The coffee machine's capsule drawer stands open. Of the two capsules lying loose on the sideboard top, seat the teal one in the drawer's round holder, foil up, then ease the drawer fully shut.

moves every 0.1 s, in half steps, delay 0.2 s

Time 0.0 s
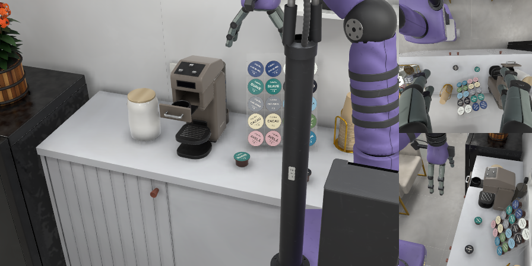C532 R530644575500600500407500537126t518426647i518574647m482574647r482426647e577608512

hold
R498508504t500506500i500494500m500494500r500506500
R495522510t500512500i500489500m500489500r500511500
R493546522t500511500i500489500m500489500r500511500
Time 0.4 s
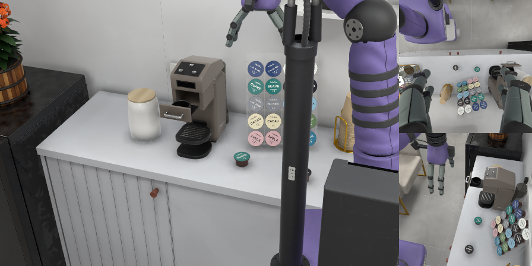C532 R530644575500600500407500537126t518426647i518574647m482574647r482426647e577608512

R489572534t500509499i500490499m500490499r500510499
R487588542t500506500i500489500m500489500r500511500
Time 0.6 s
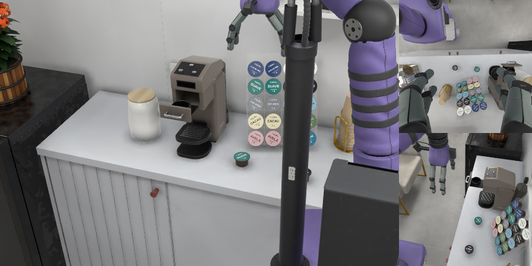C532 R529647577500600500407500537114t518435647i518565647m482565647r482435647e577609512

R486592545t500505500i500489500m500489500r500511500
R485594546t500505500i500488500m500488500r500512500
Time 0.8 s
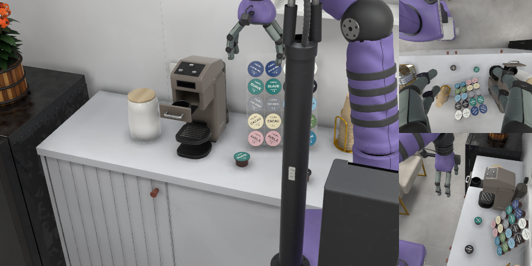C532 R528656581500600500407500537102t518440647i518559647m482559647r482441647e576609514

R485594546t500507500i500489500m500489500r500511500
R486594545t500508500i500489500m500489500r500511500
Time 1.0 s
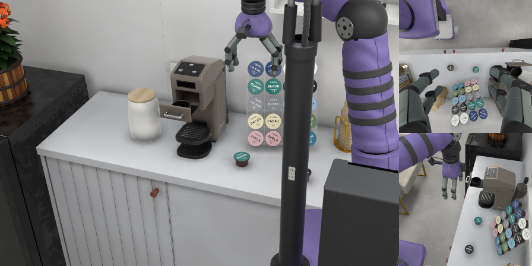C532 R526667586500600500407500537092t518443647i518552647m482552647r482448647e574610517

R488594544t500508500i500495500m500495500r500505500
R488594544t500509500i500496500m500496500r500504500
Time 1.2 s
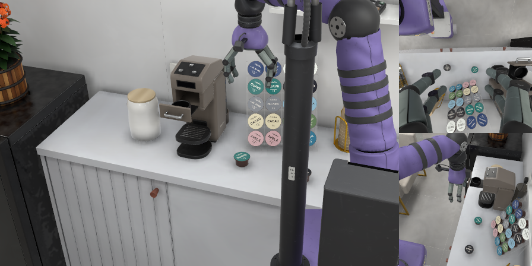C532 R524678591500600500407500537081t518448647i518545647m482545647r482455647e572611521

R488596544t500509500
R490594543t500502500i500489499m500489499r500511499
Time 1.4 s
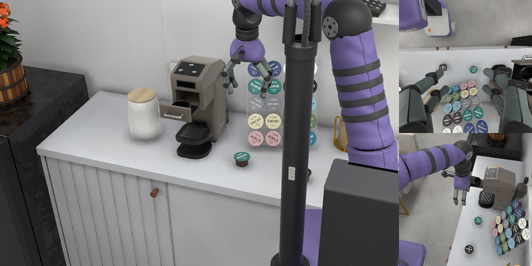C532 R523688596500600500407500537072t518453647i518542647m482542647r482458647e569613526

R491594542t500501500i500499500m500499500r500501500
R492596543t500505499i500495499m500495499r500505499e468534550
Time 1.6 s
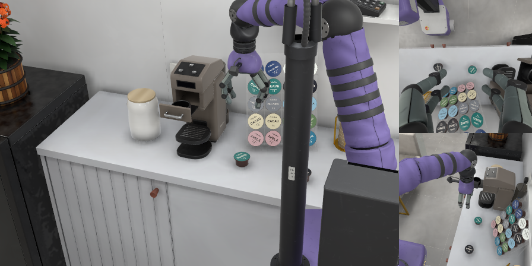C532 R522699601500600500407500537065t518459647i518540647m482540647r482460647e566616532

R492596543t500502500i500504500m500504500r500496500
R493596540t500501500
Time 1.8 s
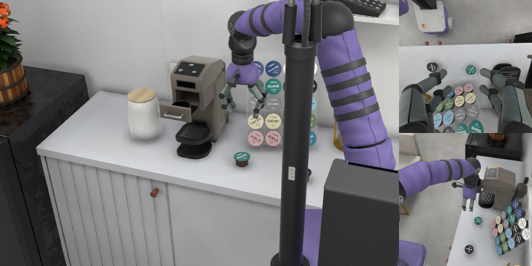C532 R521710606500600500407500537062t518458647i518536646m482536646r482464646e563619538

R497596540
R499596539
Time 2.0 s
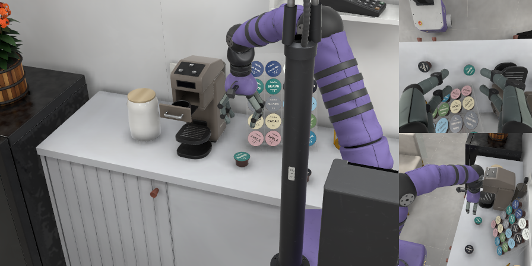C532 R520721610500600500407500537059t518461646i518537646m482537646r482463646e560623544

R502594537
R504576528
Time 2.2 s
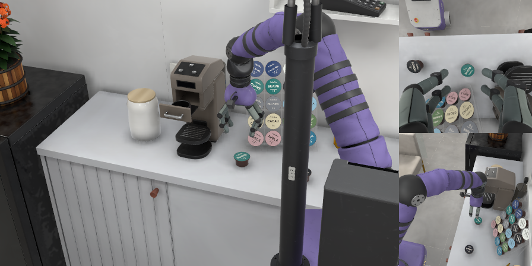C532 R519732615500600500407500537062t518461647i518539646m482539646r482461646e557628550

R505552518
R504526509
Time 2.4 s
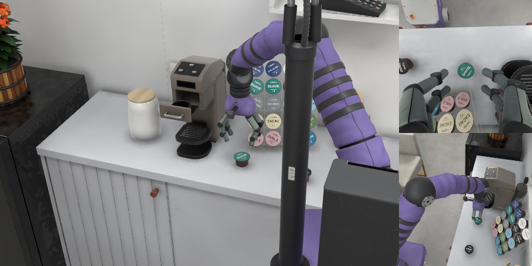C532 R519740618500600500407500537062t518461647i518539646m482539646r482461646e555634556

R501508504
hold
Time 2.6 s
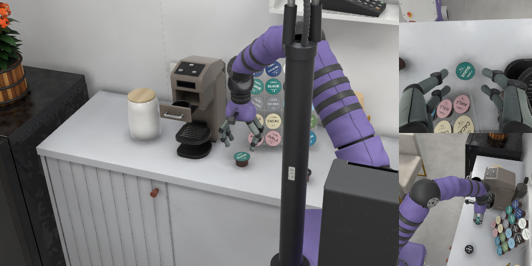C532 R520747620500600500407500537062t518461647i518539646m482539646r482461646e554638559

hold
hold
hold
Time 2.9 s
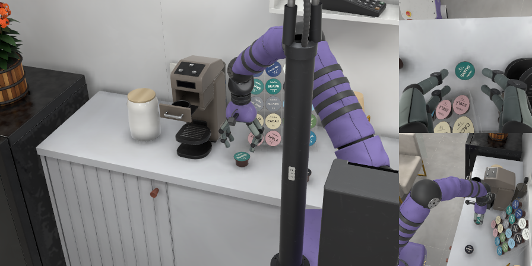C532 R520747621500600500407500537062t518461647i518539646m482539646r482461646e554638560

R501502497t500501500i500499500m500499500r500501500
R501512497t500505500i500495500m500495500r500505500
R501522497
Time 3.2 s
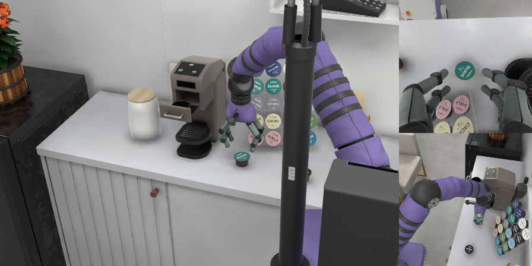C532 R520747621500600500407500537062t518461647i518539646m482539646r482461646e554638560

R501536497500498500500t500505500i500495500m500495500r500505500
R501544497t500505500i500495500m500495500r500505500
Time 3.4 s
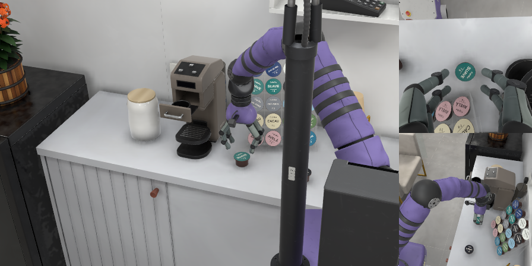C532 R520749620500600500407500537057t518463647i518537646m482537646r482463646e554639560

R499538498t500505500i500495500m500495500r500505500
R500524500t500505500i500495500m500495500r500505500
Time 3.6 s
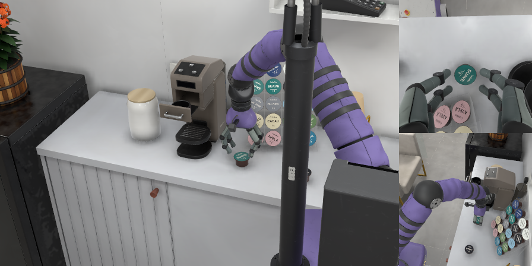C532 R520753620500600500407500537052t518466647i518534646m482534646r482466646e553640561

R500510500t500505500i500495500m500495500r500505500
Rt500505500i500495500m500495500r500505500
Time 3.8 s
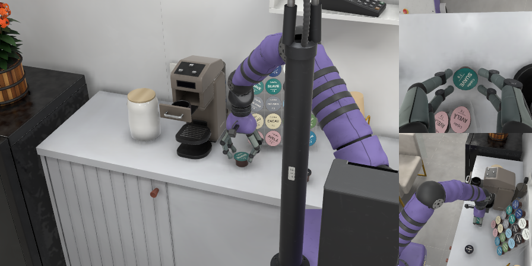C532 R520757620500600500407500537047t518469647i518532646m482532646r482468646e552642563

Rt500505500i500495500m500495500r500505500
Rt500501500i500495500m500500501r500505500
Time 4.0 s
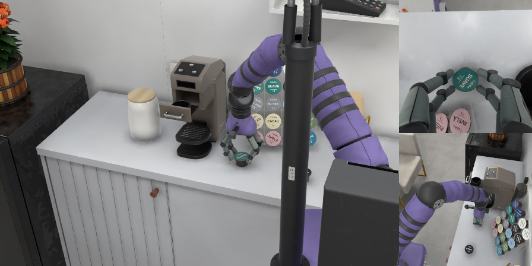C532 R520758620500600500407500537040t518473647i518528646m482528646r482472646e552643563

Rt500501500i500499500m500499500r500501500
Rt500505499i500495499m500493499r500505499
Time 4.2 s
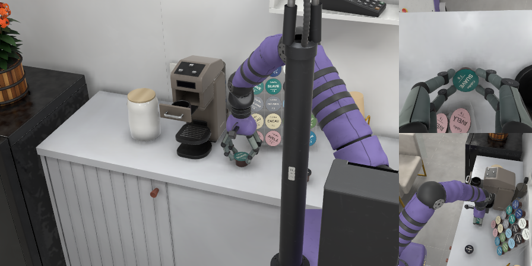C532 R520758620500600500407500537037t518474647i518527647m482527647r482474647e552643563

Rt500506498i500493498m500491497r500506498
R502490499m500492498e496490498
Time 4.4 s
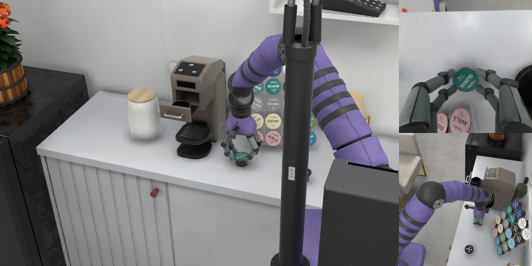C532 R520758620500600500407500537037t518474647i518526647m482528647r482474647e552643563

R502474499e496474498
R499458498e499462498
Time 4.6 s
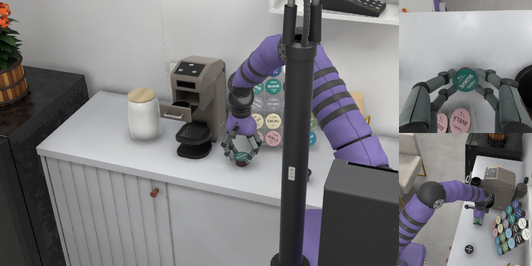C532 R520758620500600500407500537035t519475647i518526647m482526647r482475646e552643563

R500450500e501456497
R500452500e502458499
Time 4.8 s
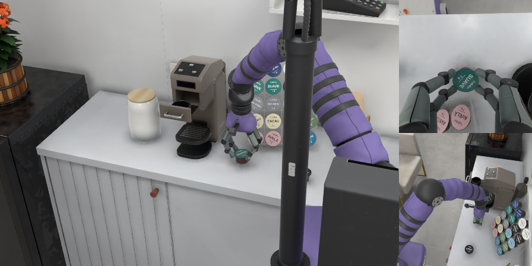C532 R520754620500600500407500536034t519475646i518525646m482526647r482475646e552640563

R500460500e501462502
R500466500e499464503
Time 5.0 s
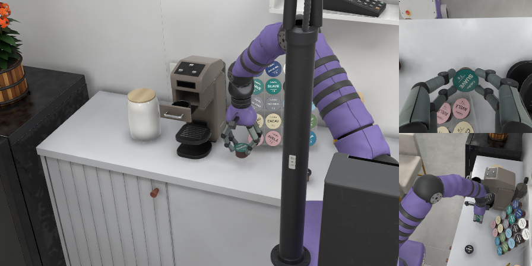C532 R520748620500600500407500536034t519475646i518525646m482526647r482475646e552635563

R500474500e496468505
hold
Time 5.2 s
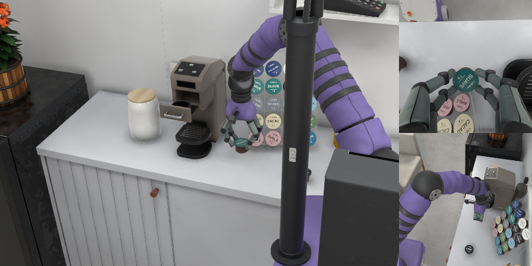C532 R520744620500600500407500537034t519475646i518525646m482526647r482475646e552631563

hold
hold
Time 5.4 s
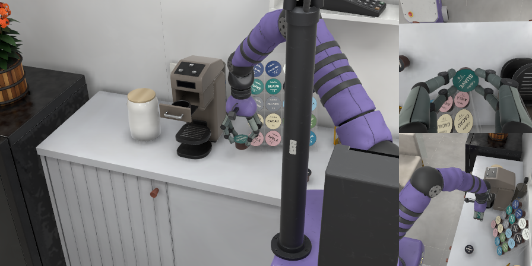C532 R520741620500600500407500536034t519475646i518525646m482526647r482475646e552627563

hold
hold
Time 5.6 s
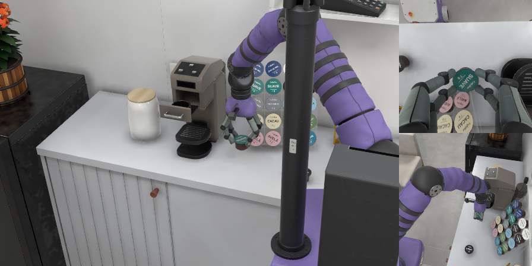C532 R520742620500600500407500536034t519475646i518525646m482526647r482475646e551627563

R497484495
R492466488
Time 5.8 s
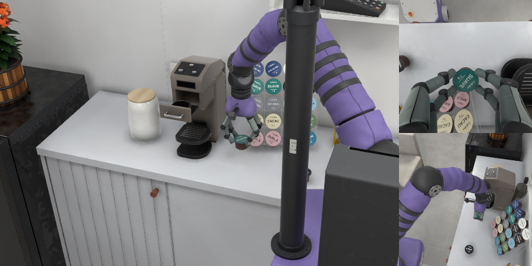C532 R520742620500600500407500536034t519475646i518525646m482526647r482475646e551627563

R487440480
R481418474
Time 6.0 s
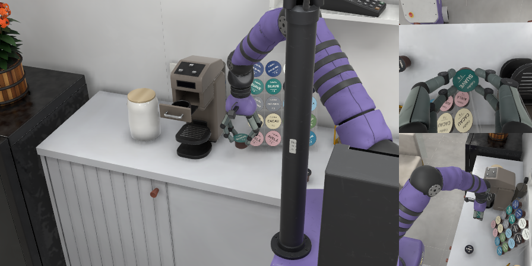C532 R520739619500600500407500537034t519475646i518525646m482526647r482475646e552626562

R471408471
R464406474
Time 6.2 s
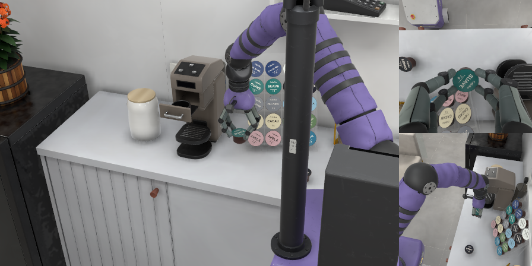C532 R518732617500600500407500537034t519475646i518525646m482526647r482475646e552622559

R455408482
R446412490
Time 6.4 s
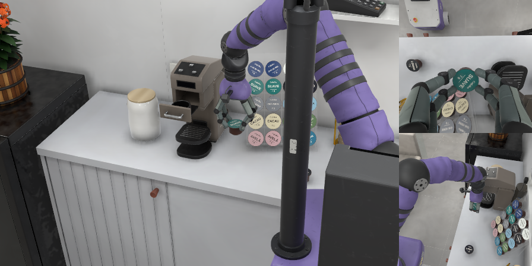C532 R515722614500600501407500537034t519475646i518525646m482526647r482475646e553617554

R435420499
R427430509
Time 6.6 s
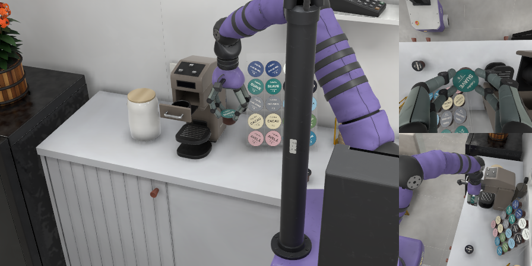C532 R511714612500600500407500537034t519475646i518525646m482526647r482475646e553614550

R418446520
R412458529
